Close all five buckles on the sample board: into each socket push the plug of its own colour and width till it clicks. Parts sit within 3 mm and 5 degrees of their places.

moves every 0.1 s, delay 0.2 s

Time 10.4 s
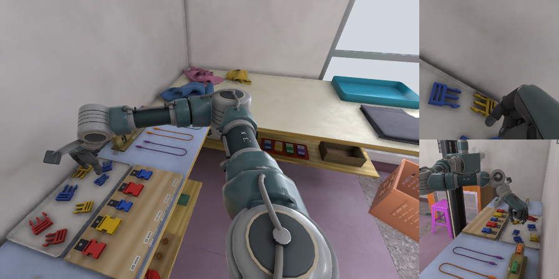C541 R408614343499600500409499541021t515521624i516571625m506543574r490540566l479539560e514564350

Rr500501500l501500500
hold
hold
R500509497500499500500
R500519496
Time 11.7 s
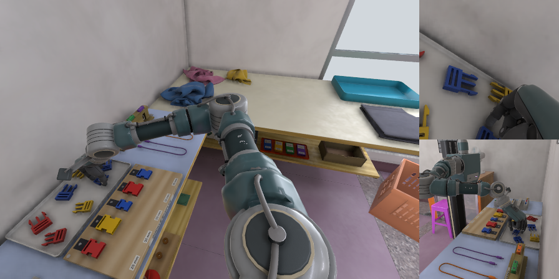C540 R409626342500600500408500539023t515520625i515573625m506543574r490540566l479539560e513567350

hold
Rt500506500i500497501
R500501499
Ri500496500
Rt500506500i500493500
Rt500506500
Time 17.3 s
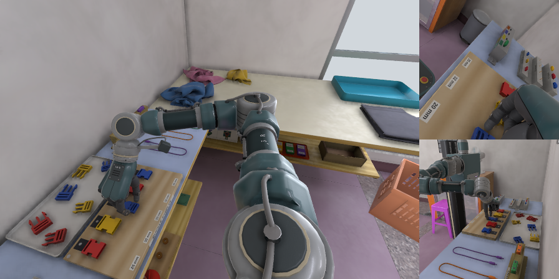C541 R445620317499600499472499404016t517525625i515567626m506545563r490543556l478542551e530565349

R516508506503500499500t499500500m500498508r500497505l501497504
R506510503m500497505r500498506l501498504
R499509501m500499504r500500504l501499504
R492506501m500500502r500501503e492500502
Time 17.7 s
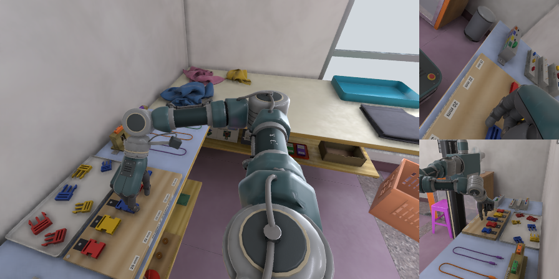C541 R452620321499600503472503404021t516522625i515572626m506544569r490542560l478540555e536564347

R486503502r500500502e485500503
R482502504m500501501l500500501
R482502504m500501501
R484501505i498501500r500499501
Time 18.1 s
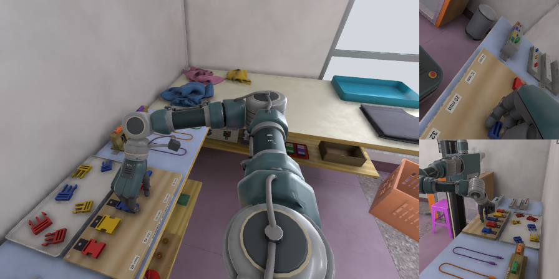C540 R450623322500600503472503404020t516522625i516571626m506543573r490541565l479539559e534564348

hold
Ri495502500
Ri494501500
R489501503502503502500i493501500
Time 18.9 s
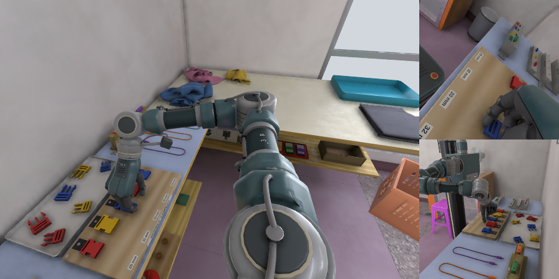C540 R447623323502600503475503403020t516522625i520570626m506544574r490540566l478539559e528565349

R508491497i490508499
R503480495501501502500i491508499
R487477491500496502500
R468485484500490502500i497500500
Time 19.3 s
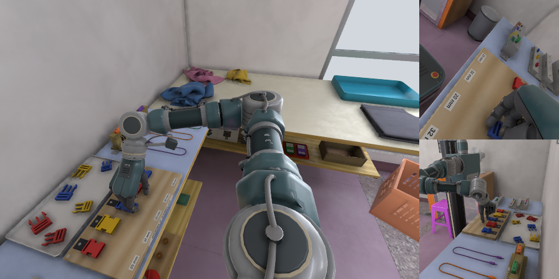C541 R451622322501600504473504404025t515519625i514574625m506544574r490540566l478539559e533564348

R453495478499485502500i501496500e442505505
R448499475499482502500i502495500e434506501
R448500475499482503500e434505496
R449501475499482503500e436505491
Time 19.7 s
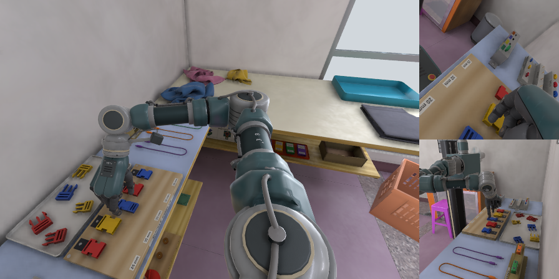C541 R440616317498600503485503401028t515518625i513579625m506544574r490540566l478539559e521565350

R449501475498482503500e437505486
R449501475498482502500e435505480
R454501478498484502500e443503478
R463500482499487502500e455502479
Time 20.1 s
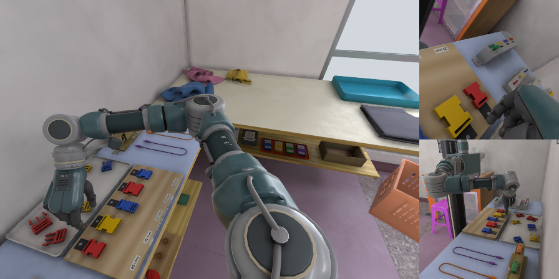C541 R419617307494600500511500401027t515518625i515575625m506544574r490540566l478539559e495567347

R477499488499491502500
R490499493
R498500498
hold
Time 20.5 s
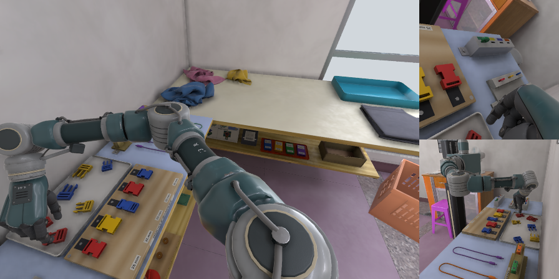C540 R404617300493600496529498404027t515518625i515575625m506544574r490540566l478539559e476567339

hold
hold
hold
R502507499
R503514500
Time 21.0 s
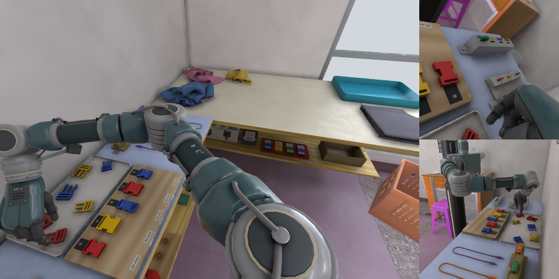C540 R403617300492600496530498405027t515518625i515575625m506544574r490540566l478539559e475568338

R503518500
R501516500
R501514499
R500512499
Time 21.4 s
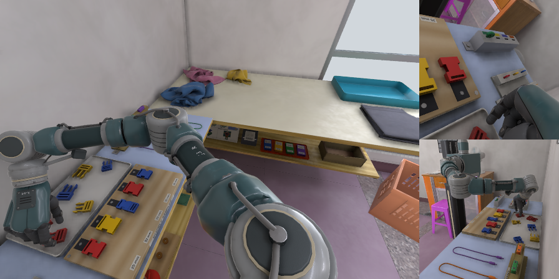C540 R404623300492600496530498405027t515518625i515575625m506544574r490540566l478539559e476570338

R500507499
hold
R501502498
R501502498500499500500
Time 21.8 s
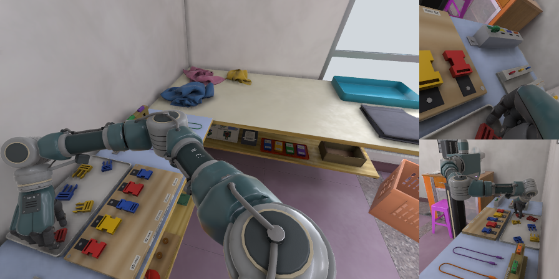C540 R404626300492600496530498405027t515518625i515575625m506544574r490540566l478539559e476572338

hold
hold
R500501499t500505500i500496500
hold
Ri500496500
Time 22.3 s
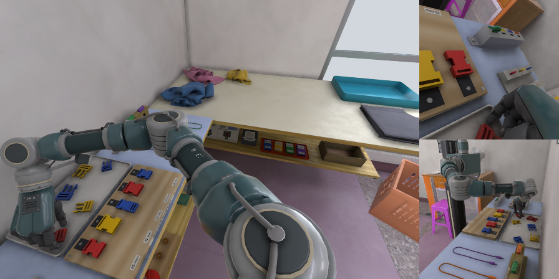C540 R404626300492600496530499405027t515518625i515575625m506544574r490540566l478539559e476572338

R501502498t500506499i500496500
Ri500496500
R501501497i500496500
R502496497t501504500i500496500
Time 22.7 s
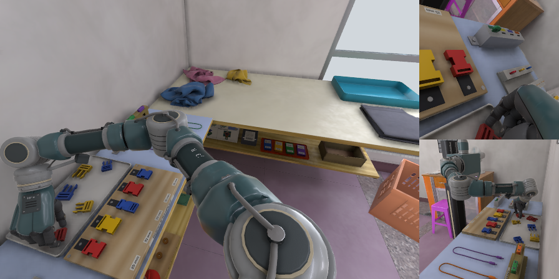C540 R403626300492600496530499405022t515521625i515571625m506544574r490540566l478539559e476572338

R503489497t501500500i500499500
R506478497500501500500t501505499i501494498m500500499r500500499e506487505
R512471496500503500500t501511498i502488497m500500497r500500497l501500497e510485508
R526476491500508500500t501516496i502485496
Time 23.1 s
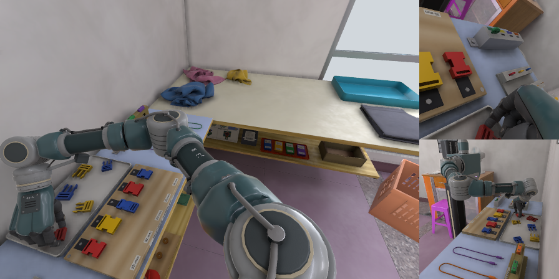C540 R404625300492600496531499405018t515523624i515569626m506544574r490540566l478539559e476572338

R539487487500514500500m500500497r500500497
R548496484500519500500t501516496m500500497r500500497l501500497
R550499483500520500500i502486496m500500497r500500497e558496518
R551500482500520500500m500500497r500500497
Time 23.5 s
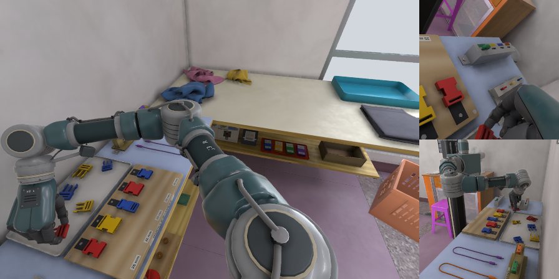C540 R413616297491600497520499402016t515524624i516567625m506544571r490540563l479539557e487568344

R550501483500520499500m500500497r500500497l500500498
R549502483499520499500
R546504484499518500500m500500497r500501497l500501498
R533511488500512500500
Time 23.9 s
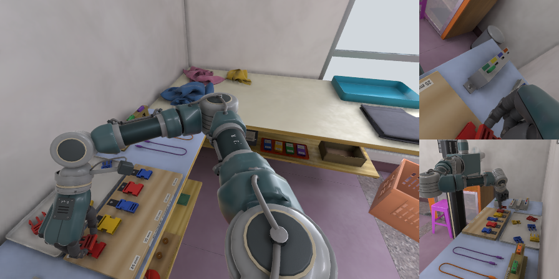C540 R433616291491600500492499400016t515525624i516567625m507544567r490540560l479539554e509566349

R517517493500506500500
R504514497m500501498r499501499l500501499
R501506499
R501500499500500500500
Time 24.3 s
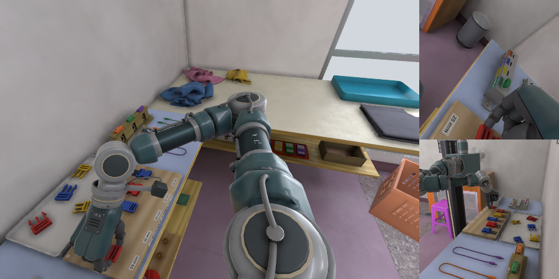C540 R446619286491600501474499403016t515525624i516567625m507544564r491540557l479540552e524566350

Rr500502499l500501499
hold
R499501499501501502500
R498504499502504505500
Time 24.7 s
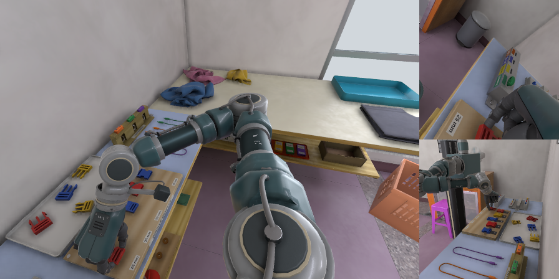C540 R447621286491600501474498403016t515525624i516567625m507545563r490541557l478541551e525567349

R497505500502504506500
R494503501
R490501502500501502500
R487500502
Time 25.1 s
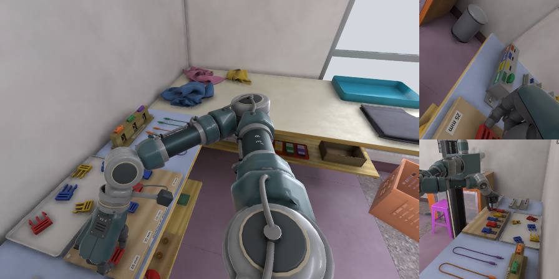C540 R446622287486599503470499404016t515525624i516567625m507545563r490543556l478542551e527567349

R486500502
R487500502e487498500
R490500501
R495500500
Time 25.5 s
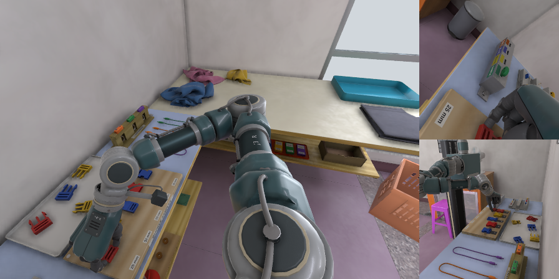C540 R441623288485599503470498405016t515525624i516567625m507545563r490543556l478542551e523568349

hold
hold
R499500499t500507499i500493499
R498499500t500499500i500499500
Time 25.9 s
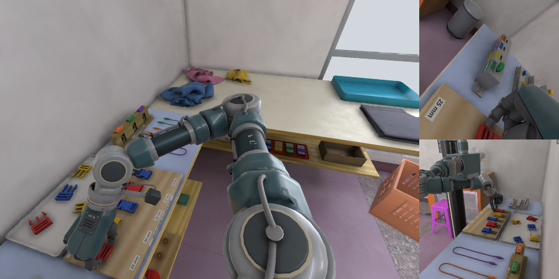C540 R438623288485599503470498405016t515525624i516567625m507545563r490543556l478542551e521567350

R499498500i500501500
R499497499t500498500i500501500
R501492499501500500500i500502500
R503488500t499498500i500502500
R513489504502500499500t500498500i500503500m500500502r500499501l500499501
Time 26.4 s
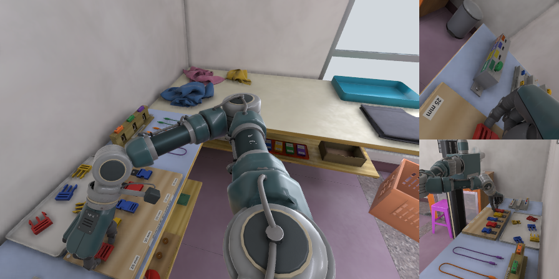C540 R438622289485599503470498405020t516522624i516569625m507545563r490543556l478542551e521567350

R522495507503500499500m500499506r500497503
R523502508503501499500i499502500r500498506l500499504
R516508507502501499500t500499500m500500506r500499504l500499503
R507511504502500499500m500500506r500500503l501499506
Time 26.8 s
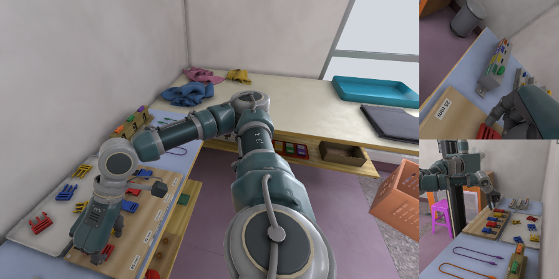C540 R444619291485599506470501405022t515521624i516572625m507544566r490541558l478541552e526565349

R499509502i500501500r500500502
R491506501l501499504
R486503502r500500502
R483502503m500500501r500500502
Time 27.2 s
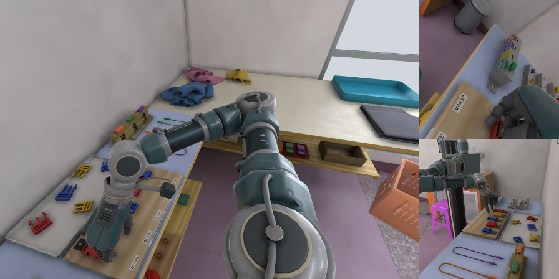C540 R446622293486599508469504405023t515520624i515573625m507544573r490540562l479540557e529565349

R481502505r500500502l500500501
R483502505i498504501r500500502
Ri495505501
Ri493505500
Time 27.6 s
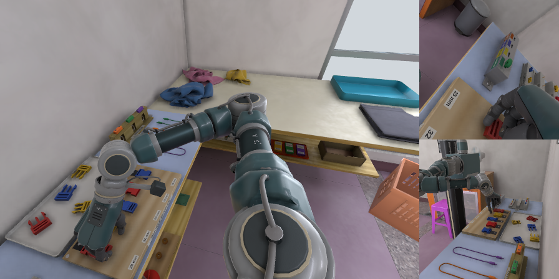C540 R441623294488599507471503404022t515520624i520570625m507544574r490540565l479539559e523566350

Ri492506500
Ri492507500
R494501503t500495501i493513501
R504499501t500495500i492515500
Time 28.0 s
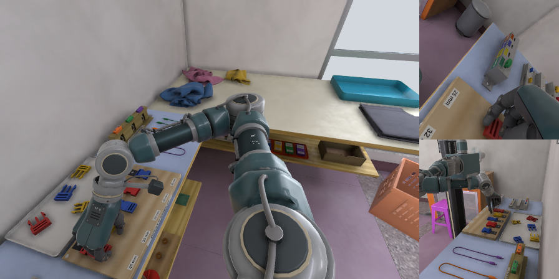C540 R440623294488599507472503404022t515520624i520570625m507544574r490540566l479539559e521567350

R508493499i492516500
R505483497501503502500i491515500
R489479500500504501500t500499500i492509499
R469484506499507501500i497501499e479494502
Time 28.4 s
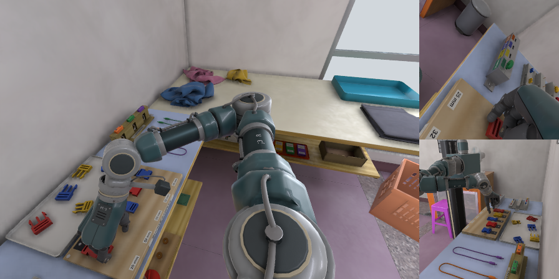C541 R444621293487599508470504405033t515515624i514582625m507544574r490540566l479539559e527566349

R455493509499508501500i502493500e467498502
R449498510499509501500i503491500
R448500509499509501500
R448500510499509502500
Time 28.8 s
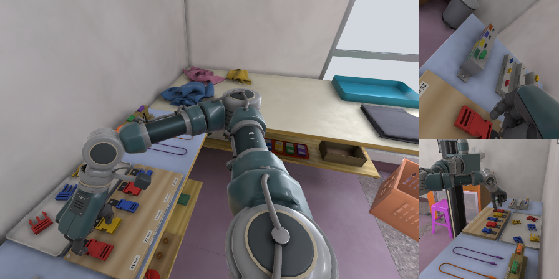C540 R431616296487599508462502407034t515515624i513584625m507544574r490540566l479539559e520564350

R449500510499509502500
R449500510500509502500i500499500e464500494
R448500510500509502500
R448500510500509502500
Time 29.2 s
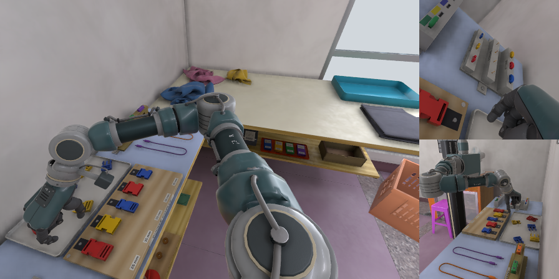C540 R411616301487599508451500413032t515515624i515579625m507544574r490540566l479539559e504566349

R454500508499508502500
R464500506499506501500
R478500504500504501500
R491500501
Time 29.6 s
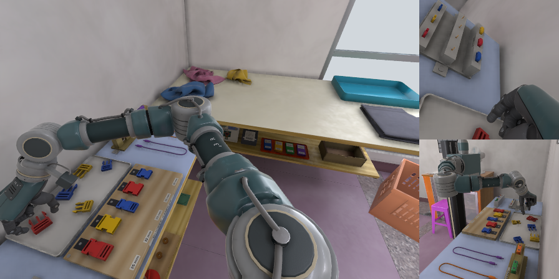C540 R391617305486599509441499419032t515515624i515579625m507544574r490540566l479539559e490566345

hold
R501499499
hold
R500501499
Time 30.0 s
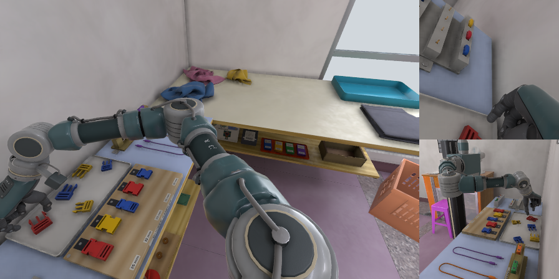C540 R387617306486599509439499421032t515515624i515579625m507544574r490540566l479539559e485567343

R501507498
R502514498500499500500
R502518499
R501518499e500507499
R501516499e499505499
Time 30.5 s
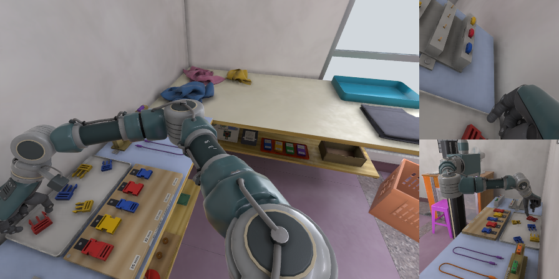C540 R387620306486599509440499420032t515515624i515579625m507544574r490540566l479539559e486568343

R500512498
R500507499
hold
hold
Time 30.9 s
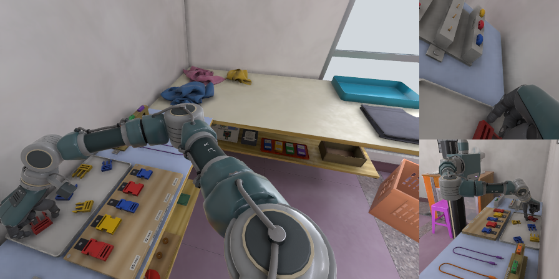C540 R387626306485599509440498420032t515514624i515579625m507544574r490540566l479539559e486570343

Rt500505500i500495500
R501502499
Ri500495500
Rt500505500i500495500
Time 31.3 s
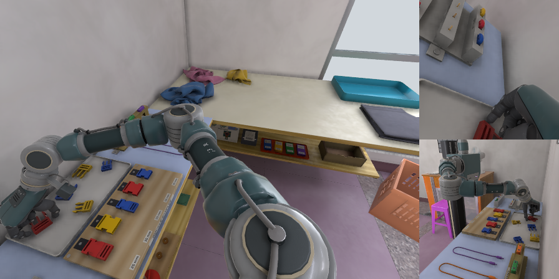C540 R387626306486598510440499420031t515515624i515577625m507544574r490540566l479539559e485571343

Ri500495500
Rt501505500i500495500
Ri500495500
R500501499t501501500i500499500
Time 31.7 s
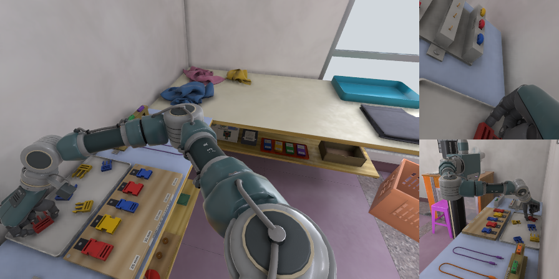C540 R387626306486598510440499420025t514517624i515571625m507544574r490540566l479539559e485570343

R501495499t501507499i501493498m500500499r500500499l500500499
R504488500t501513498i502488497m500500497r500500497l501500497
R510476502499499500500t501517497i502485496
R519470504499498500500t500511498i501490498m500500497r500500497
R534476508500496500500t500506499i500494499m500500497r500500497l501500498
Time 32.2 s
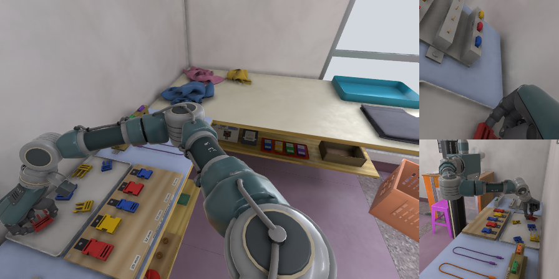C540 R388623306486599509440499420023t515519624i515569625m507544572r490540564l479539558e486570343

R547489513501494500500m500500497l500500498e543493513
R554497516501492500500t501507499m500500497r500500497l500500498
R555500516500491500500t501509499i502491498m500500497r500500497l500500498
R555501515500491500500t501511499i502490498m500500497l500501498
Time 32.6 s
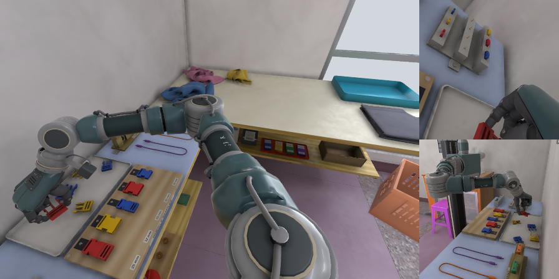C540 R403616311485598508445499416023t515519624i515569625m507544569r490540561l479539555e497567347

R555501515500491499500t501512498i502488497m500500497r500501498l500501498
R556500516500491499500t501514498i501487497m500500497
R555500516500491499500t501515497i502485496l500501498
R555500516500491500500m500501498r499501499
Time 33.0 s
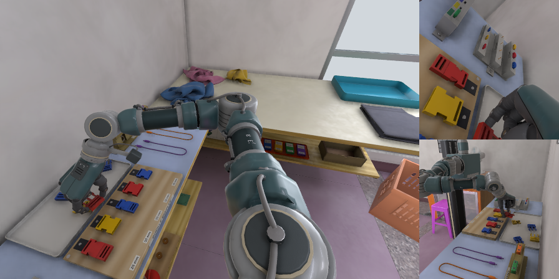C541 R424616317484598506456498410023t515519624i516569625m507544565r490540558l479540553e518566350

R555501516500491499500i502485496l500501499
R555501516500492499500r499501499
R552503514500492499500
R537510510500494500500
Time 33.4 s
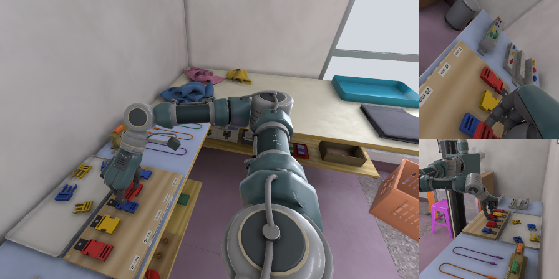C541 R446616324483598504467498406023t515519624i516569625m507545563r490541557l478541551e538564347

R520517505r500502499
R507515502500499499500t501512498i502488497
Rt501507499i501492499
Rt500505499i500494499
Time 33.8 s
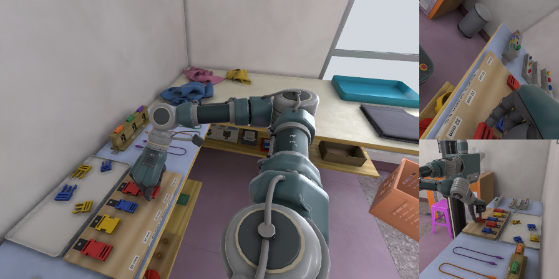C541 R459620328482598503473498404023t515519624i515569625m507545563r490543556l478541551e550561343

Rm500500501r500500501
Rt500506499r500499501l500500501
R499501498501500501500
R496504498502501502500
